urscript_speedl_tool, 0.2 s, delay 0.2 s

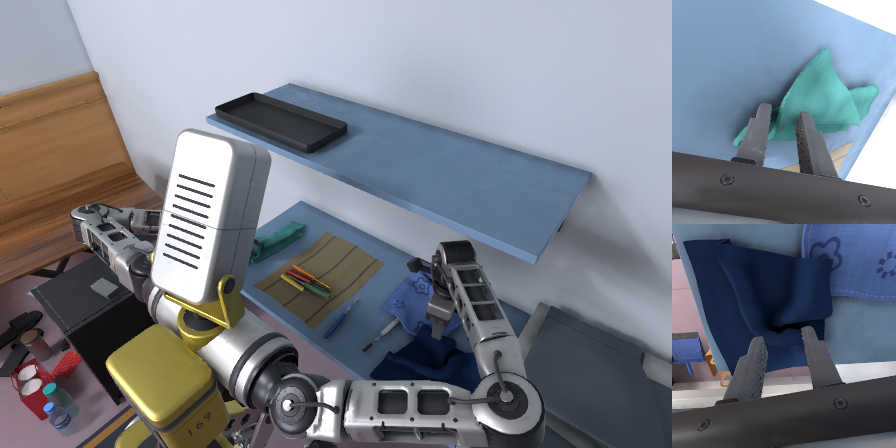R 211 736 549, 0 100 0, 51 0 86, 35. L -277 847 936, 38 82 43, 53 -57 62, 25. Base. Camera 873, -2 63 78, 100 3 0

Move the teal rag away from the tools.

speedl(in_tool([0.006, 0.004, 0.002, 0.00, 0.00, -0.06]), a=5) # right
rq_move(175) # right
speedl(in_tool([-0.001, -0.004, -0.099, 0.13, -0.03, 0.15]), a=5) # left
rq_move(196) # left
set_base([0.000, 0.000, 0.00])
